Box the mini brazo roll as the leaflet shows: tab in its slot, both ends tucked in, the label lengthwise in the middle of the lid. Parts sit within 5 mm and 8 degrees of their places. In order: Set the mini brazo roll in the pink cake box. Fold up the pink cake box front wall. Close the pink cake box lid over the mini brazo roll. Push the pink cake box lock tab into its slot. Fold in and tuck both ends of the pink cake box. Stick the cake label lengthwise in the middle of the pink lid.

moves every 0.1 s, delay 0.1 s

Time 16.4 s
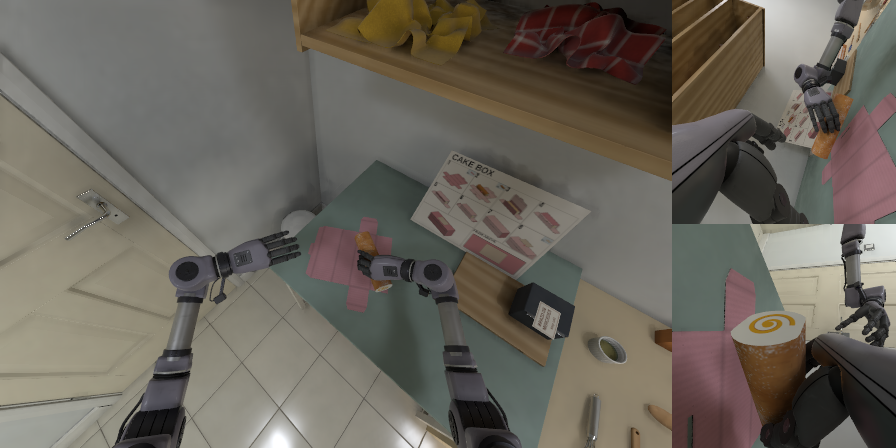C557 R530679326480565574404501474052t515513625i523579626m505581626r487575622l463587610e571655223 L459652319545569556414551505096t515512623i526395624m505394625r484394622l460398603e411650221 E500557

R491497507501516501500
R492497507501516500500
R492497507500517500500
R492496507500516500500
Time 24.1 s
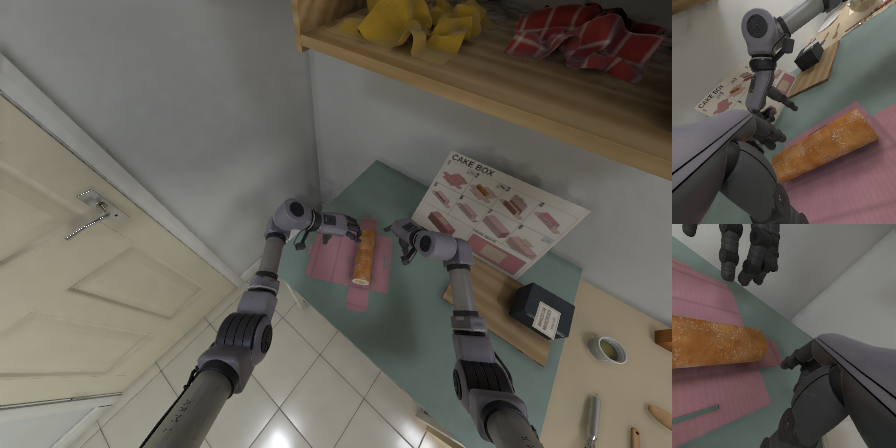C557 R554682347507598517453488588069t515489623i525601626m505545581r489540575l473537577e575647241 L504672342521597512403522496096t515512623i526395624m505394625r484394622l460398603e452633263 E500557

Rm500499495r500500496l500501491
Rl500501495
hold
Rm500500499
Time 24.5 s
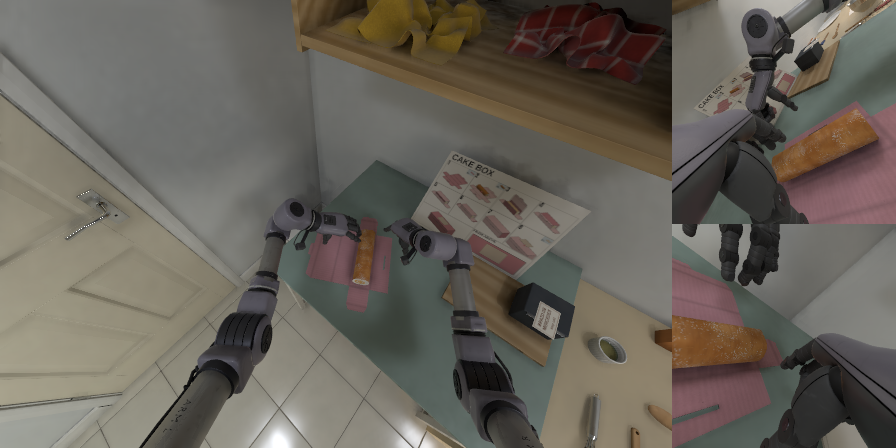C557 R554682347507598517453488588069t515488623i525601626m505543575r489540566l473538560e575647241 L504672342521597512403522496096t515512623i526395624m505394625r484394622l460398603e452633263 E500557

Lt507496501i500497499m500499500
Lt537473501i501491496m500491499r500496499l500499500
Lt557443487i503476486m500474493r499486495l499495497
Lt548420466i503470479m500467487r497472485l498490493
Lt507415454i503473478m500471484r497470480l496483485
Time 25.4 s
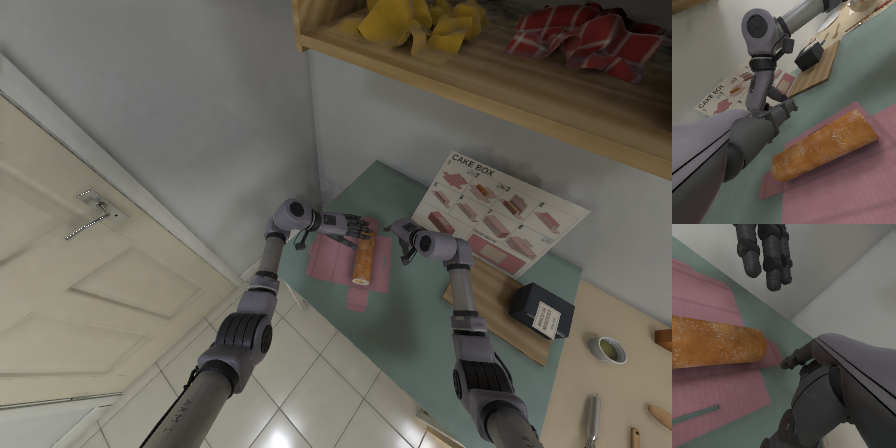C557 R554682347507598517453488588069t515488623i525601626m505544574r489540566l473538560e575647241 L504672342521597512403522496030t563401577i530360601m505351606r480357600l457382590e452633263 E500557

Lt491510513i498517513m500585513r506561522l505525513
Lt484516515i497523515m500603470r509598492l514567506
Lt477515510i498515509m500569443r506584448l516577470
Lt483513506i499510505r502538440l509548450
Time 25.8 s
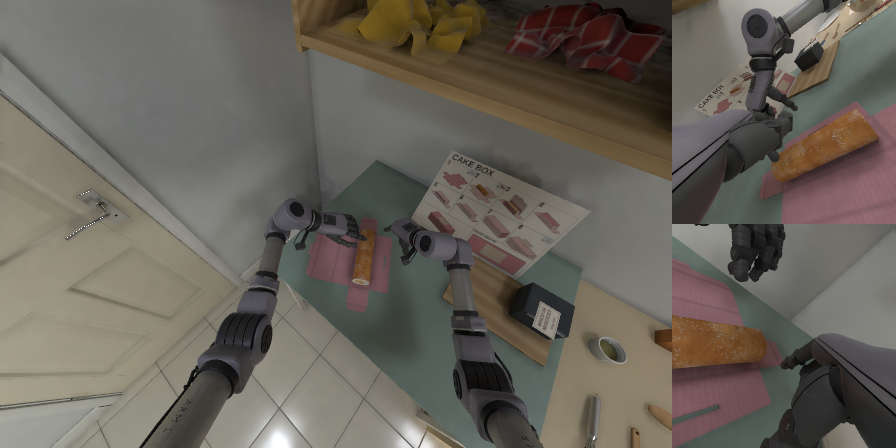C557 R554682347507598517453488588069t515488623i525601626m505544574r489540566l473538560e575647241 L504672342521597512403522496000t551409589i528378616m505439614r487424619l464416605e452633263 E500557

Li499507503
Lt497504502m500500493
Lt498502500i500502501m500499495l500499496
Ll500500499
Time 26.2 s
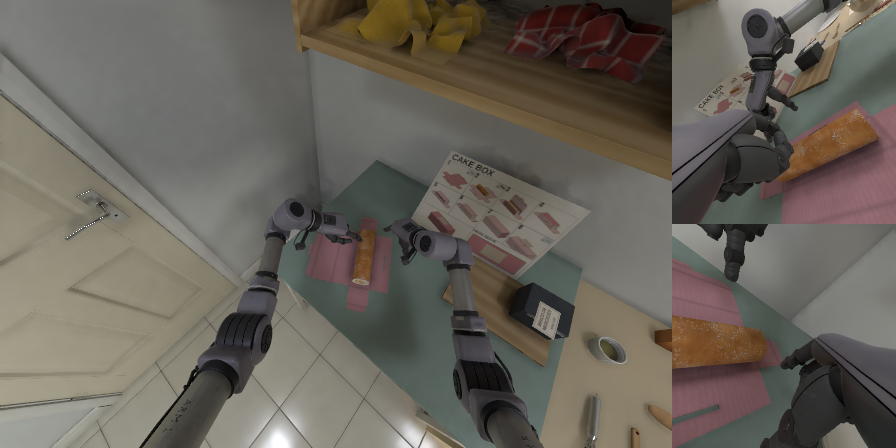C557 R554682347507598517453488588069t515488623i525601626m505544574r489540566l473538560e575647241 L504672342521597512403522496000t534421595i526390621m505460568r489462559l473464556e452633263 E500557

Lm500500498
hold
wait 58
R500502500t500501500i500503499 L503504499
R499504500t500505501i500501500 L506510499
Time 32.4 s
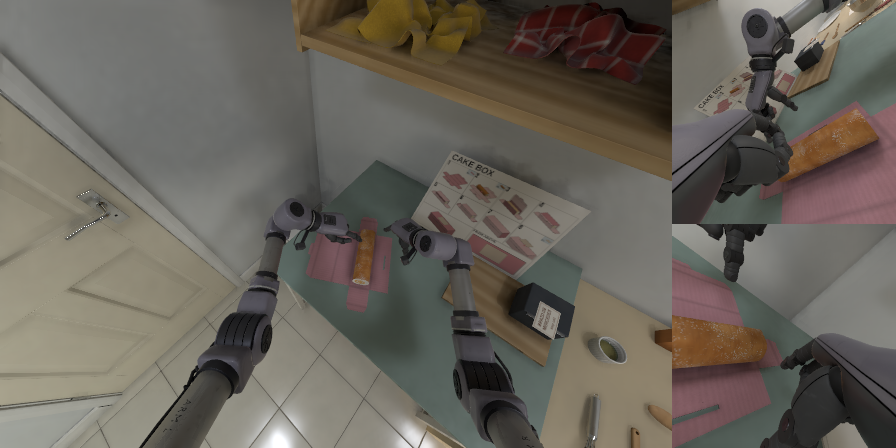C557 R554682347507598517453488588069t515488623i525601626m505544574r489540566l473538560e575647241 L504672342521597512403522496000t532422594i526390621m505460564r489462559l473464555e452633263 E500557

R499506500 L511519498
R498508500t500511503i499493502m500500499r500500499l500500499 L514525498
R498509500t500503501i500501500m500500499r500500499l500500499 L511524497
R498510500t500503500i500499500m500500501r500500501l500500501 L507520498
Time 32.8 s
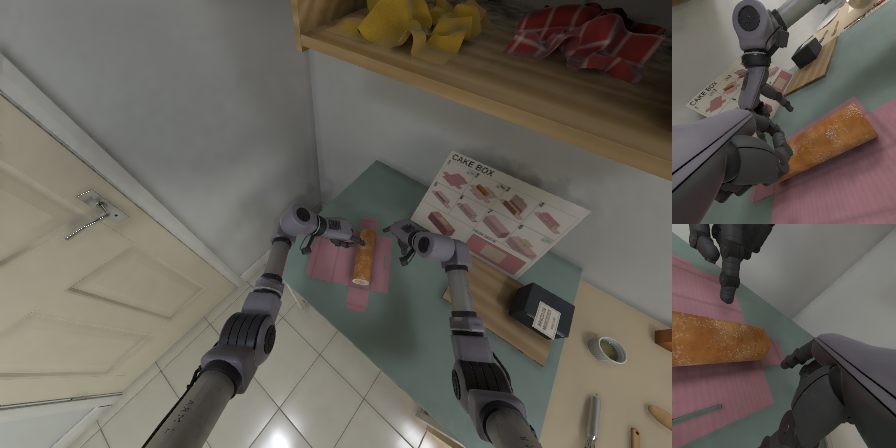C557 R553684347507598517453488588062t515495625i525600626m505544574r489540566l473538559e574647240 L509680341521597511403522496000t532422594i526390621m505460564r489462559l473464555e454633263 E500557

R498509501t500503499i500497499m500500501r500500501l500500501 L502516499
R498510501t500506499i499493499 L499513498500500500500
R498510500t500508495 L497509498
R497510500t500508492i499494496 L497507498
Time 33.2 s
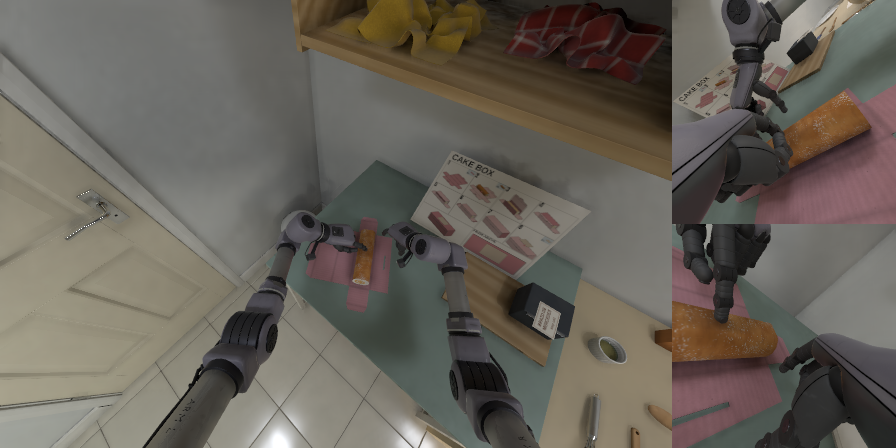C557 R553689348507598517453488588052t515501625i525593627m505544575r489540566l473538560e573647240 L510687340522597511403522496000t532422594i527389621m505460564r489462559l473464555e455632263 E500557

R498510500i499492492 Li500503501
R498510500t500504493i500495494
R498512499t500504493i500496493 L500504498i499506502
R498512499i500496493
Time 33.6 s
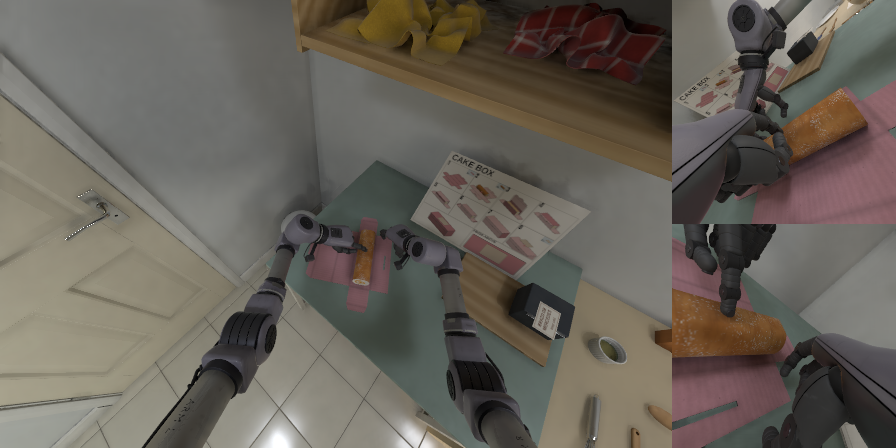C557 R552693348507598517453488588039t515510616i524584619m505544575r489540566l473538560e572648240 L510688340523597512403523496000t532422594i527386620m505460564r489462559l473464555e454633263 E500557

R499511499t500508500i499491498m500500498r500500498l500500499
R499507500t500501500i500500499m500500499r500500499
R499504500t500499499i500501498 Li499506503
Rm500500501r500500501
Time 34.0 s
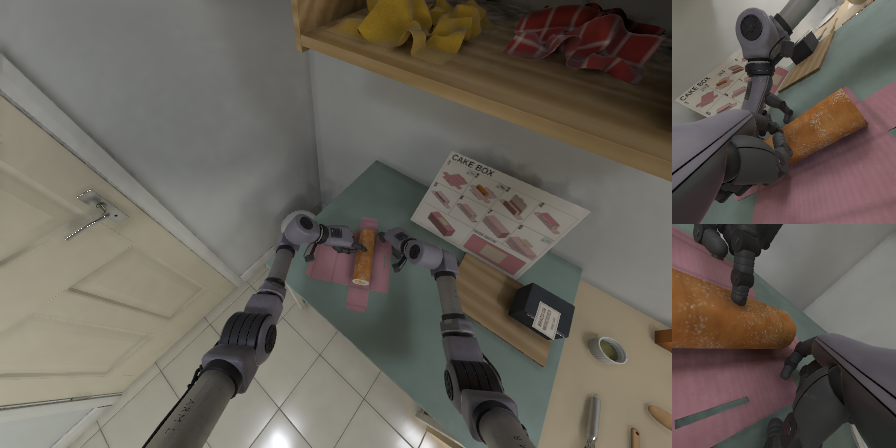C557 R551697348507598517453488588029t515516612i524577615m505544573r489540565l473538559e570648240 L510688340523597512403523496000t532422594i527386620m505460564r489462559l473464555e454633263 E500557

Rl500500501 Li499508503
Li499509503
Li499510504
R500501499
Li499510504
R500501499 Li499509503
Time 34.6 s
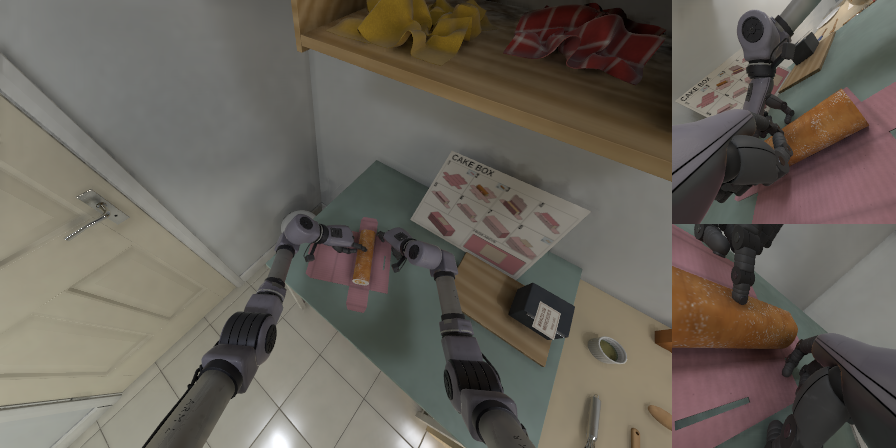C557 R551698348507598517453488588033t515513611i524579612m505544574r489540566l473538560e570648240 L510688340523597512403524496000t532422594i527388621m505460564r489462559l473464555e454633263 E500557

R500502499
Li499509503
R500500499 L500500499500500500500i499510503
hold
Rt500500501 Li499508502
hold
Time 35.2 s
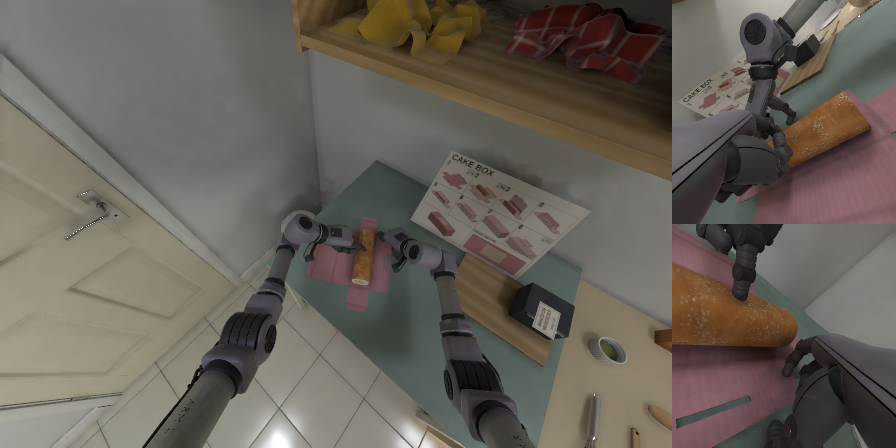C557 R551698348507598517453488588033t515514611i524579612m505544574r489540566l473538560e570648240 L510687340525596512403525496000t532422594i526392622m505460564r489462559l473464555e454633263 E500557

L499503499
hold
Rt500499500 Li499505502
R499501500
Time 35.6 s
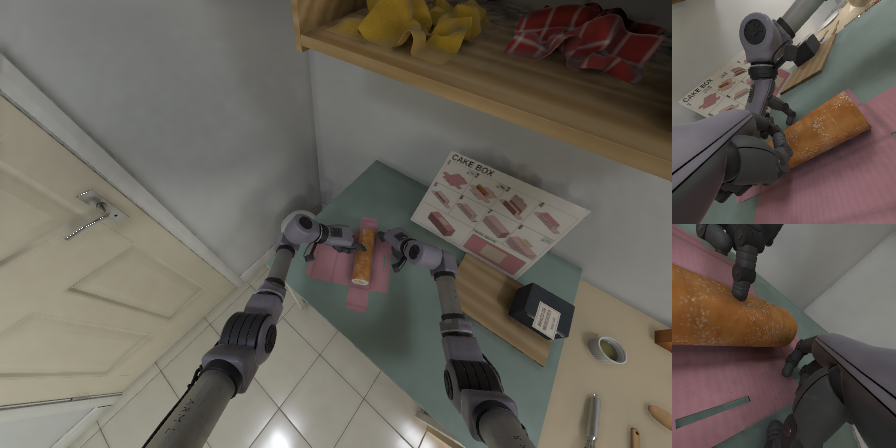C557 R551698348507598517453488588033t515514611i524579612m505544574r489540566l473538560e570648240 L510687340524596512403525496000t532422594i526392622m505460564r489462559l473464555e454633263 E500557

R498501500 L498504499500500502500i500505502
R497501500 L498505499i500504502
R496501500 L498506498500500503500
R495501500 L498506498i499506502
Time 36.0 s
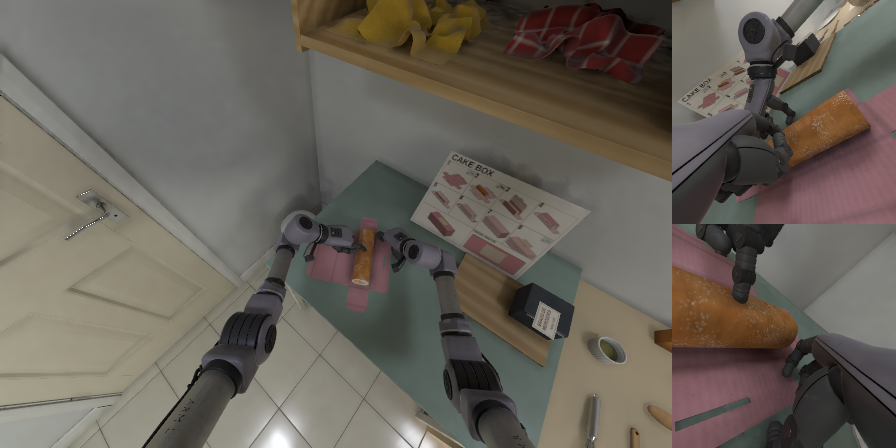C557 R550698348507598517453488588034t515513611i524579612m505544574r489540566l473538560e570648241 L510688340524596512403525496000t532422594i526390621m505460564r489462559l473464555e454633263 E500557

R494501500 L499506498
R493501501
Rt502500500
R497500500t503501500
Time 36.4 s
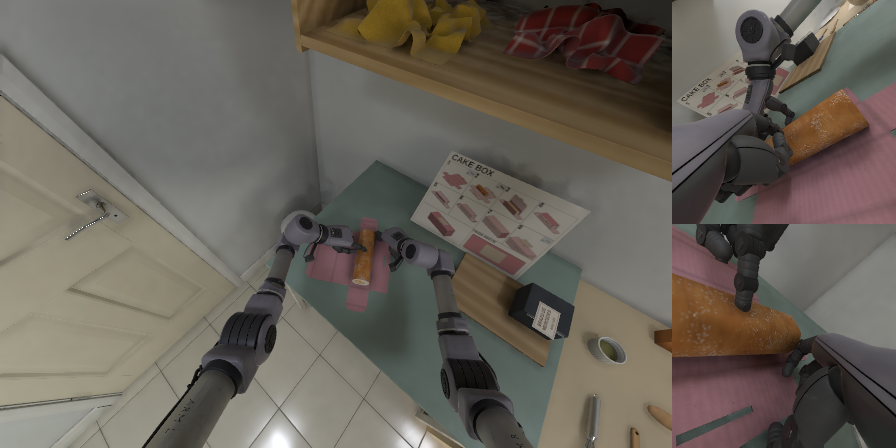C557 R549698349507598517453489588034t514512611i524579612m505544574r489540566l473538560e569648241 L510688340524596512403524496000t532422594i527388621m505460564r489462559l473464555e454633263 E500557

R497498499t503502500 L498506498i499508502
R497496499
R497495500t504502500 Li499509503
R498495500t504502499
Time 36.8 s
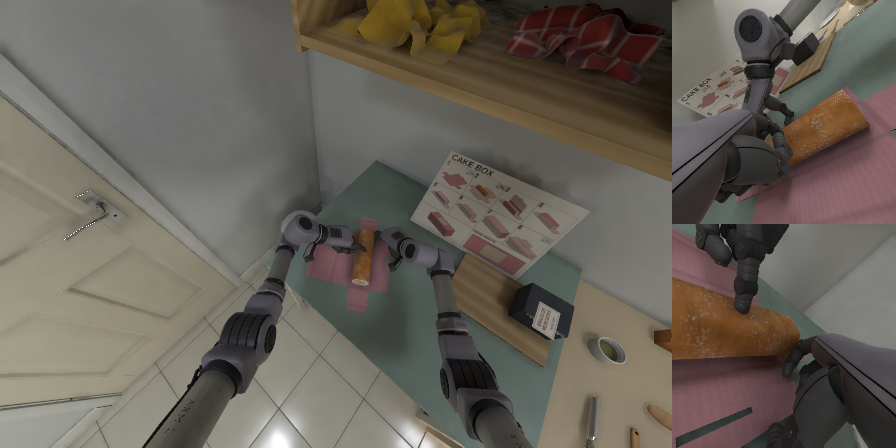C557 R548697349507598517453489587034t514512612i524579612m505544574r489540566l473538560e568648241 L510688340524596512403524496000t532422594i527389620m505460564r489462559l473464555e454633263 E500557

R498495500t504503499
R499497499 Li499510503
R504500498
R508503497
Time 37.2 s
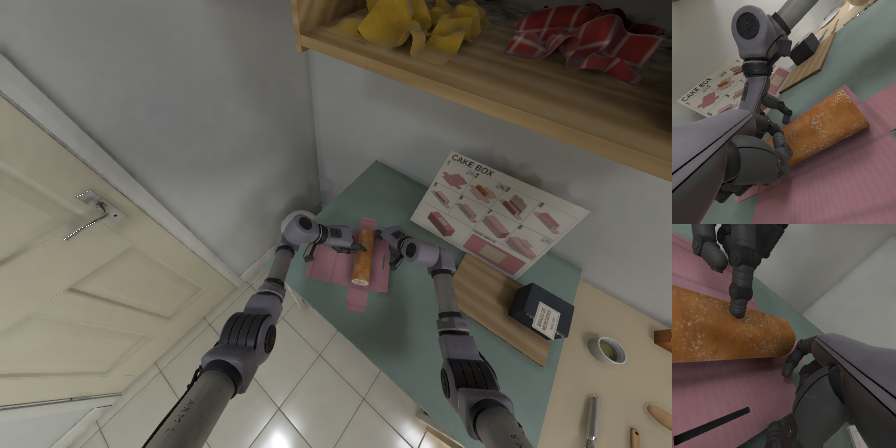C557 R548695349507598517453488587034t515513612i524579612m505544574r489540566l473538560e569648241 L510688340524596512403525496000t532422594i527389621m505460564r489462559l473464555e454633263 E500557

R507506498t500501500
R502508499t498499500 Li499510504
R497506500 Li499511504
R494503500
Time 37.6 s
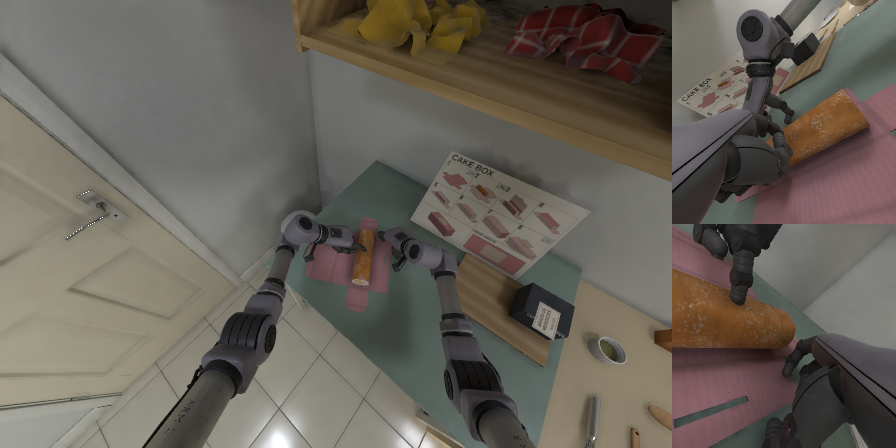C557 R551698348507598517453488588032t517515611i524579612m505544574r489540566l473538560e570648240 L510688340524596512403525496000t532422594i527389621m505460564r489462559l473464555e454633263 E500557

R492501501
R491500501
R494499500t500499500
R495497500t502500500
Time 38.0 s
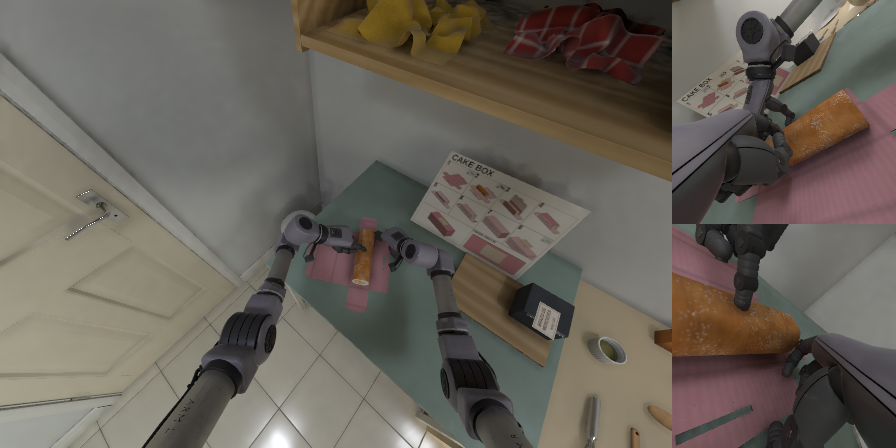C557 R548698349507598517453489588034t514513611i524579612m505544574r489540566l473538560e568648241 L510688340524596512403525496000t532422594i527389621m505460564r489462559l473464555e454633263 E500557

R496494500
R497491499t503502500
R497489499t504502500
R497487500501501501500
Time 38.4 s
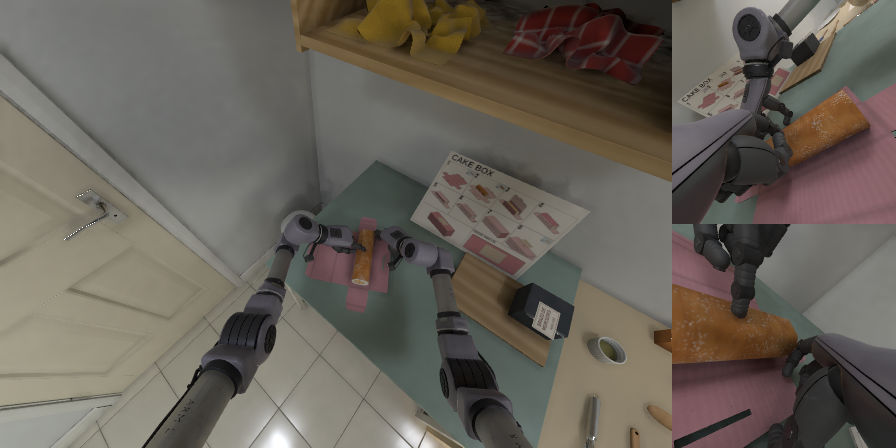C557 R548696349507598517453488587035t513512612i524579612m505544574r489540566l473538560e568648241 L510688340524596512403525496000t532422594i526390621m505460564r489462559l473464555e454633263 E500557

R496485500503501502500 Li499511504
R494484500505500503500t499500499
R491483500506500503500
R488485501507500504500t499500500 Li499511503
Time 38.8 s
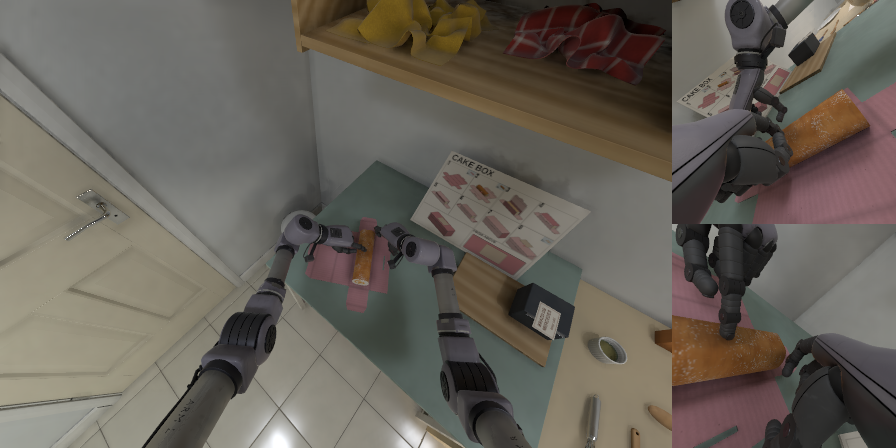C557 R546689349505598521454483587033t516513611i524579612m505544574r489540566l473538560e568649240 L510688340524596512403525496000t532422594i526389621m505460564r489462559l473464555e454633263 E500557

R485487501508500504500 Li499510503
R483490502508500504500 Li499511503
R482494502507500504500
R483496502506500503500
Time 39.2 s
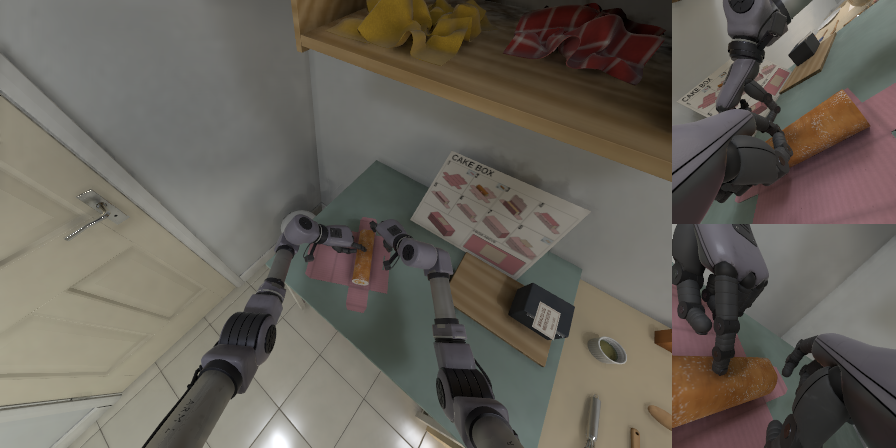C557 R539683351499595532455471585033t516513611i524579612m505544574r489540566l473538560e566650237 L510688340524596512403525496000t532422594i526390621m505460564r489462559l473464555e454633263 E500557

R486499501504500502500
R488502501502500502500
R491502501
R494501500
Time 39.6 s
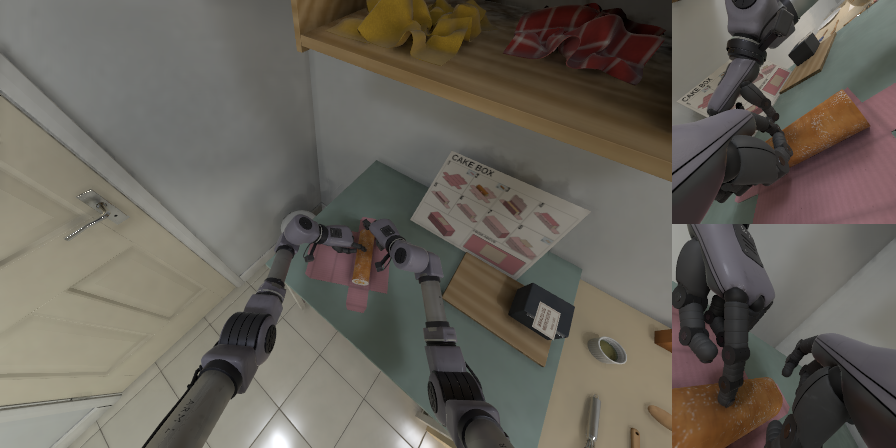C557 R533682352496592538457464582033t516513611i524579612m505544574r489540566l473538560e561651236 L510688340524596512403525496000t532422594i526390621m505460564r489462559l473464555e454633263 E500557

R497501500
hold
R499500499501500500500
hold
